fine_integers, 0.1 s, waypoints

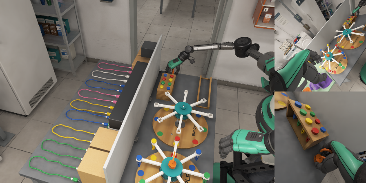R 580 -468 14, 1 0 -100, 86 50 1, 24, tips 15 27 124, 21 67 126, 4 65 125, -13 59 122, -28 61 109. L 267 355 417, 0 0 -100, -94 35 0, 46, tips 15 -16 125, 21 -77 126, 4 -77 125, -12 -78 122, -28 -80 109. Base. Camera 451 790 1023, 22 -70 -68, -96 -29 -1
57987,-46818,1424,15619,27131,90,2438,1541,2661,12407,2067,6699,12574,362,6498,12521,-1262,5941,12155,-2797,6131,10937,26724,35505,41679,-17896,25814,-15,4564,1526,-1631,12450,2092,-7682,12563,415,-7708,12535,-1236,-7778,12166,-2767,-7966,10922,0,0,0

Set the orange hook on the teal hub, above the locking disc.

57972,-46722,5489,15811,27137,84,1005,1626,4272,11944,2022,5560,12272,464,5969,12331,-1264,5886,12157,-2789,6122,10939,26685,35520,41676,-17880,25879,31,4623,1534,-1618,12450,2095,-7665,12562,413,-7634,12538,-1239,-7759,12163,-2758,-8017,10927,4,14,3
